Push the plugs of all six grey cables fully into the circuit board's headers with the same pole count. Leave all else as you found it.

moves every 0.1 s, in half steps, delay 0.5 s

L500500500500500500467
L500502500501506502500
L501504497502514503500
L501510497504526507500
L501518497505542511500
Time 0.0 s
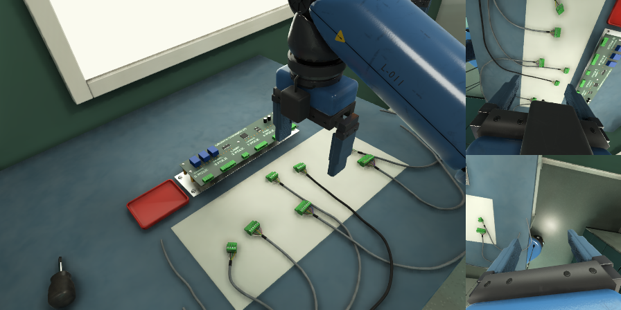C542 R591576419499600501552500585094e641530357 L522585340500600503438498578094e569552279

L501524497506558515500
L499528496507568517500
L499530496506570520500
L499530496504572524500
L502528496501572526500
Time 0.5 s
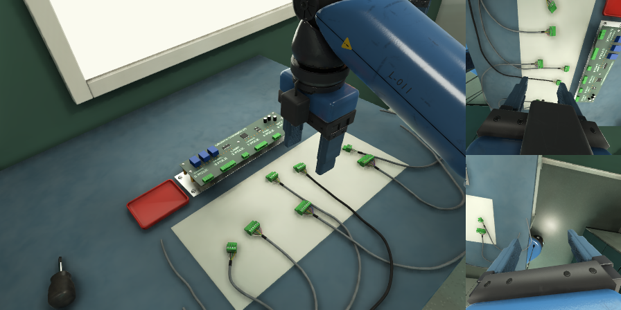C542 R591576420499600501552500585094e641530357 L522588340496600506456493589061e571553276

L502528496498570526500
L502532496497564524500
L501536494497556521500
L501536494497544517500
L503532493496530512500
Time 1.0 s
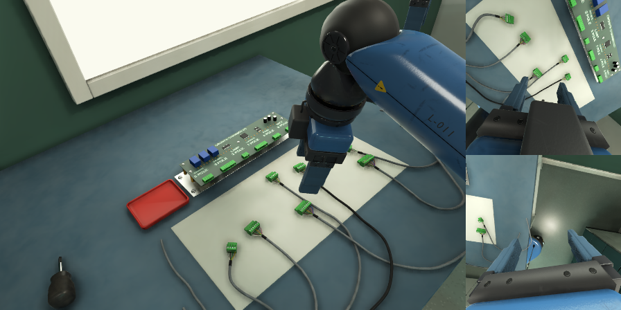C542 R591576420499600501552500585094e641530357 L522596339484597517524487596061e579556266

L503526493497520507500
L502518496498510504500
L502508499498504501500
hold
L499500498
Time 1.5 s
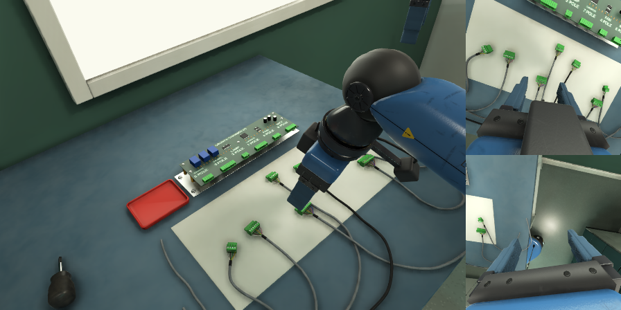C542 R591576420499600501552500585094e641530357 L523605337477594524567498574061e584556259

hold
L500500500
hold
hold
L496504505495500496474
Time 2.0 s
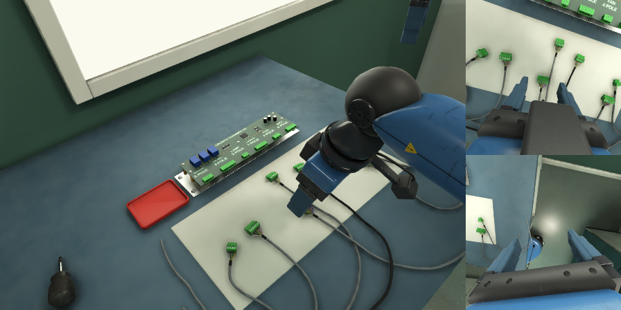C542 R591576420499600501552500585094e641530357 L523608337477594524571500570061e584556259

L493508507492500491500
L490512509491500490500
L491516508491500490500
L496518505494500494500
L500518500
L502514499
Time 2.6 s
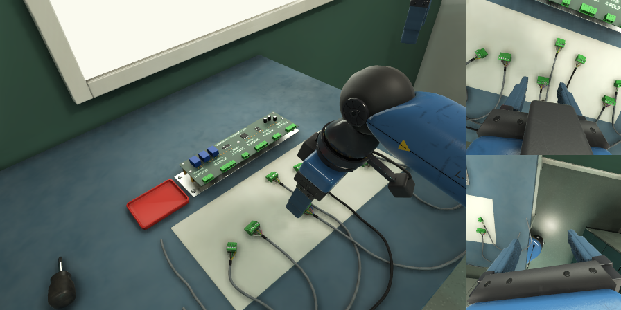C542 R591576419499600501552500585094e641530357 L522610338481596520571500570053e582556262

L502508499
L500504500
hold
hold
L500500500500500500465
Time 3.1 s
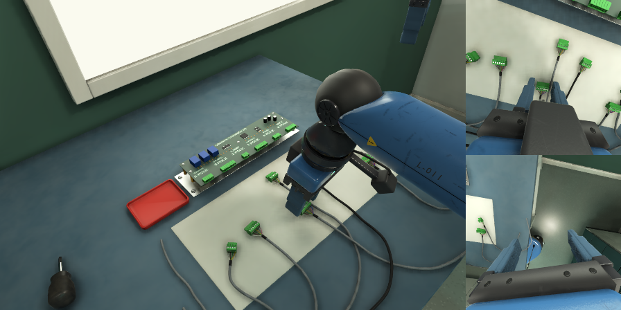C542 R591576420499600501552500585094e641530357 L521614339484597516571500570035e579556266

hold
hold
L500498500
hold
hold
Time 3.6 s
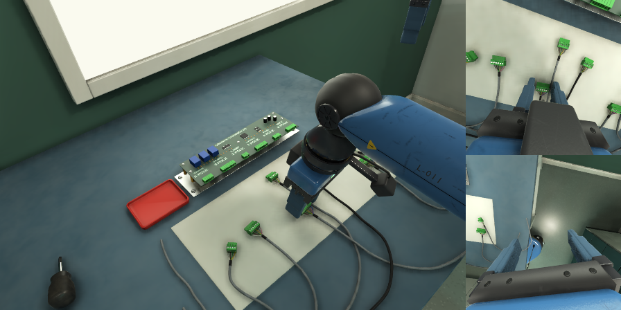C542 R591576420499600501552500585094e641530357 L521615339484597516571500570034e579556266

L499488503
L497476507
L496462515500502500500
L492452524500504500500
L486458543500506500500
L478470563500508500500
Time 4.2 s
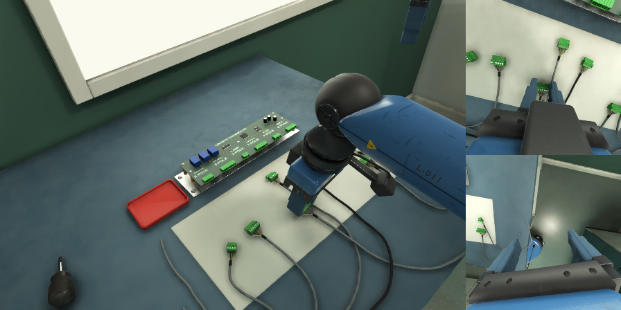C542 R591576420499600501552500585094e641530357 L521614339484597516571500570026e578556266

L472484580500510500500
R500500500 L468494589503510501500
L470506581503508501500
L473516564501506502500
L479520541
